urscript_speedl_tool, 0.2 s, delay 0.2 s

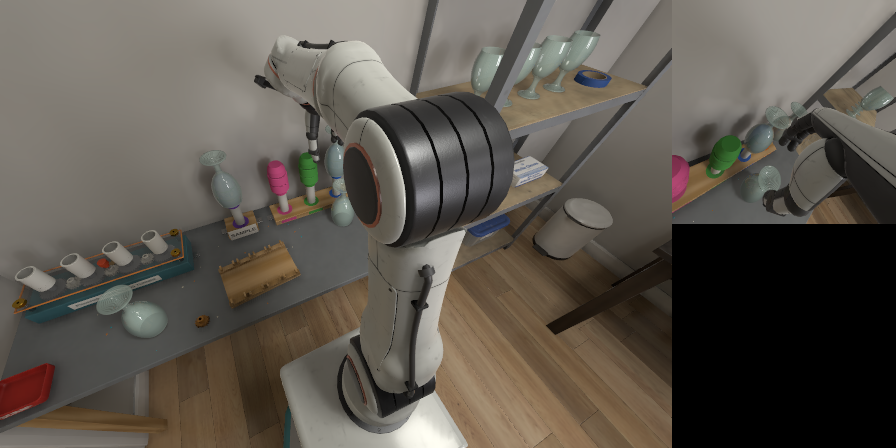R -25 437 670, 1 100 2, 56 -2 83, 86, tips 21 13 177, 34 120 178, 9 121 178, -14 57 94, -31 56 84. Base. Camera 763, 0 76 65, 100 0 0

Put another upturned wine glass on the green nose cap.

speedl(in_tool([-0.049, 0.066, 0.163, -0.01, 0.00, 0.02]), a=5)
rq_move(93)
set_thumb([0.000, 0.000, 0.000])
set_index([0.000, 0.000, 0.000])
set_middle([0.000, 0.000, 0.000])
set_ring([0.000, 0.000, 0.000])
set_little([0.000, 0.000, 0.000])
set_base([0.000, 0.000, 0.00])
